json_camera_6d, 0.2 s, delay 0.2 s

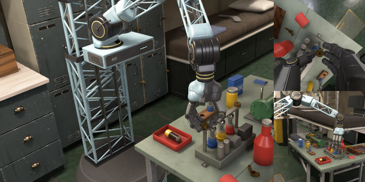R 248 115 1186, 10 89 45, -94 -6 33, 23, tips 0 -23 176, 30 18 177, 0 24 178, -30 21 178. Camera 826, -9 -89 -45
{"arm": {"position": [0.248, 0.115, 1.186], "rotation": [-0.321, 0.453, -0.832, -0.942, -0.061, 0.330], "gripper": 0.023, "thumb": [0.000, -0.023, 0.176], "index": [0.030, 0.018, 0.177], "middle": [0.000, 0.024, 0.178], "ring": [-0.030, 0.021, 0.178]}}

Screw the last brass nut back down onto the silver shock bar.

{"arm": {"position": [0.249, 0.115, 1.186], "rotation": [-0.868, 0.294, -0.399, -0.487, -0.353, 0.799], "gripper": 0.006, "thumb": [0.000, -0.019, 0.175], "index": [0.030, 0.018, 0.177], "middle": [0.000, 0.019, 0.177], "ring": [-0.030, 0.020, 0.178]}}
